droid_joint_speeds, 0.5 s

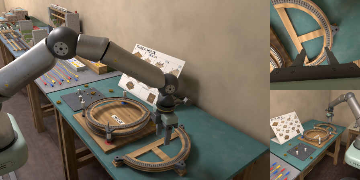R joints 38 48 6 71 -5 61 -17, 570 -359 123, 0 0 -100, -24 -97 0, 54. Torso joints 512. Base. Camera 37 -887 691, 53 72 -45, 81 -59 3

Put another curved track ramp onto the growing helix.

[0.12, 0.14, -0.03, -0.16, 0.02, 0.03, -0.09, 0.51, 0.000, 0.000, 0.000, 0.000]
